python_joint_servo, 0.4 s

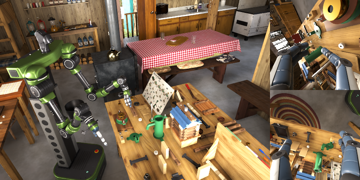R joints 17 13 134 -13 -95 -156, 522 -368 252, 29 1 -96, -69 69 -21, 126, tips 0 -75 146, 12 74 147, -12 74 147. L joints 3 15 110 13 -103 -81, 605 115 178, 32 -78 -54, 19 61 -77, 34, tips 0 26 146, 12 -25 147, -12 -25 147. Torso joints 599. Base. Camera 978 -1189 1190, -20 82 -54, 98 19 -7
right.servo_j([0.296, 0.230, 2.340, -0.227, -1.656, -2.729])
right.gripper.move(0.126)
right.move_thumb(0.000, -0.075, 0.146)
right.move_index(0.012, 0.074, 0.147)
right.move_middle(-0.012, 0.074, 0.147)
left.servo_j([0.056, 0.268, 1.914, 0.232, -1.800, -1.418])
left.gripper.move(0.034)
left.move_thumb(0.000, 0.026, 0.146)
left.move_index(0.012, -0.025, 0.147)
left.move_middle(-0.012, -0.025, 0.147)
torso.move(0.599)
base.move(0.000, 0.000, 0.000)

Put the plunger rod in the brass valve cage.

left.servo_j([0.135, 0.248, 1.676, 0.754, -1.549, -0.739])
